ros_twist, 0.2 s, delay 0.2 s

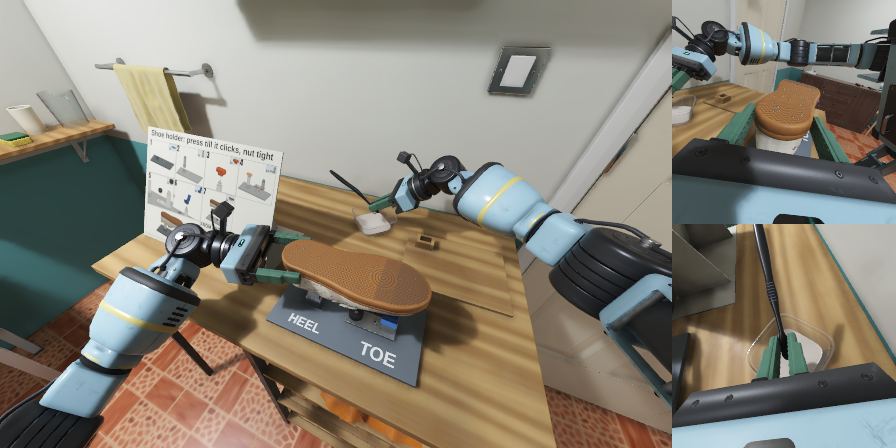R 759 -165 77, 39 67 -63, 86 -50 0, 12. L 516 33 140, -22 -97 -1, -97 22 -2, 76. Base. Camera 217 -7 467, 77 -7 -64, -8 -100 0

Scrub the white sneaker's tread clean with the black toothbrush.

right_twist: {linear: {x: 0.001, y: 0.001, z: -0.073}, angular: {x: 0.00, y: -0.02, z: 0.00}}
right_gripper: {position: 0.000}
left_twist: {linear: {x: 0.000, y: 0.000, z: 0.000}, angular: {x: 0.00, y: 0.00, z: 0.00}}
left_gripper: {position: 0.066}
cmd_vel: {linear: {x: 0.000, y: 0.000}, angular: {z: 0.00}}
